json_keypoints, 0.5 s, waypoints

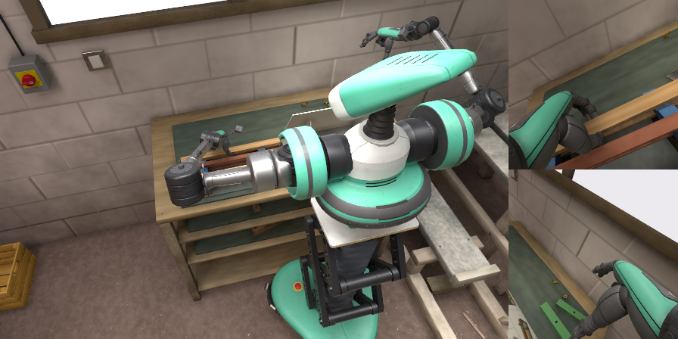R 546 -270 351, 15 27 -95, 89 38 25, 96, tips 15 -12 123, 24 105 124, 6 106 125, -10 40 66, -21 39 60. L 436 356 91, 2 -26 -96, -100 -3 -1, 24, tips 15 -28 124, 23 -66 126, 6 -67 124, -10 -43 56, -22 -42 51. Base. Camera -578 442 1141, 64 -12 -76, -23 -97 -4
{"right": {"points": [528.2, -302.6, 465.3, 494.8, -291.9, 336.8, 597.9, -247.5, 366.0], "thumb": [15.1, -12.3, 123.0], "index": [23.9, 105.4, 124.3], "middle": [5.9, 106.3, 125.3], "ring": [-9.9, 40.1, 66.1], "little": [-21.2, 38.8, 59.8]}, "left": {"points": [433.8, 387.7, 206.7, 414.4, 355.7, 90.6, 458.3, 356.9, 91.2], "thumb": [15.2, -27.5, 124.0], "index": [23.4, -65.9, 125.7], "middle": [6.2, -66.9, 124.5], "ring": [-10.4, -43.2, 55.6], "little": [-22.0, -42.0, 50.9]}, "base": [0.0, 0.0, 0.000]}

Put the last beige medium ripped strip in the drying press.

{"right": {"points": [528.0, -302.8, 465.4, 494.6, -292.1, 336.8, 597.7, -247.7, 366.0], "thumb": [14.9, -12.0, 123.1], "index": [23.1, 105.6, 124.3], "ring": [-10.0, 40.2, 65.8], "little": [-21.4, 39.3, 60.0]}, "left": {"points": [433.2, 388.0, 204.3, 421.4, 356.1, 88.3, 450.2, 356.9, 88.7], "thumb": [18.4, -50.2, 116.2], "index": [21.3, -49.9, 120.6], "middle": [6.0, -60.2, 121.9], "ring": [-10.6, -43.5, 55.4], "little": [-21.3, -41.2, 51.2]}}
